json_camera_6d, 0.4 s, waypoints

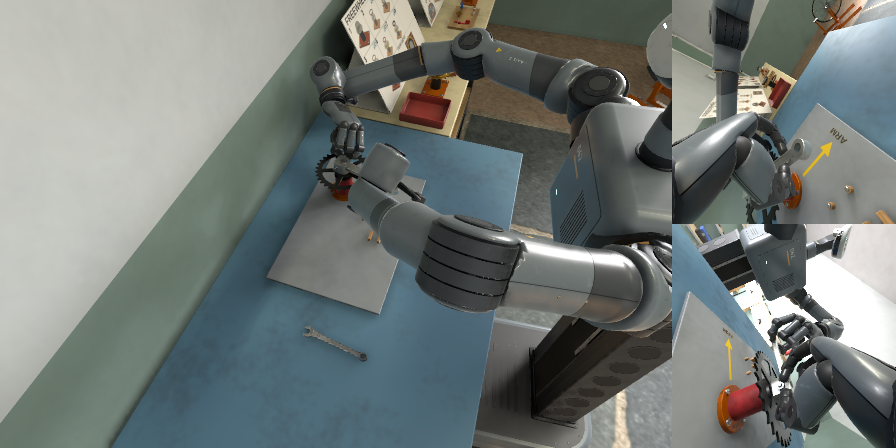R 19 -154 1058, -15 97 19, 54 24 -81, 0, tips 15 33 107, 25 56 110, 6 44 67, -13 40 59. L 97 -94 1012, -25 42 87, -41 77 -49, 4, tips 17 -31 107, 25 -59 109, 6 -45 63, -14 -43 56. Camera 1682, -3 -61 -79
{"right": {"position": [0.019, -0.154, 1.058], "rotation": [0.830, 0.020, 0.557, 0.537, 0.240, -0.809], "gripper": 0.000, "thumb": [0.015, 0.033, 0.107], "index": [0.025, 0.056, 0.110], "middle": [0.006, 0.044, 0.067], "ring": [-0.013, 0.040, 0.059]}, "left": {"position": [0.097, -0.094, 1.012], "rotation": [0.878, 0.479, 0.022, -0.409, 0.772, -0.487], "gripper": 0.004, "thumb": [0.017, -0.031, 0.107], "index": [0.025, -0.059, 0.109], "middle": [0.006, -0.045, 0.063], "ring": [-0.014, -0.043, 0.056]}}

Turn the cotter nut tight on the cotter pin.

{"right": {"position": [0.019, -0.152, 1.059], "rotation": [0.828, 0.016, 0.560, 0.539, 0.250, -0.805], "gripper": 0.003, "thumb": [0.015, 0.031, 0.107], "index": [0.025, 0.057, 0.110], "middle": [0.006, 0.044, 0.069], "ring": [-0.013, 0.040, 0.061]}, "left": {"position": [0.096, -0.093, 1.012], "rotation": [0.878, 0.478, 0.024, -0.407, 0.772, -0.488], "gripper": 0.000, "thumb": [0.020, -0.040, 0.104], "index": [0.024, -0.048, 0.103], "middle": [0.006, -0.045, 0.063], "ring": [-0.013, -0.043, 0.056]}}
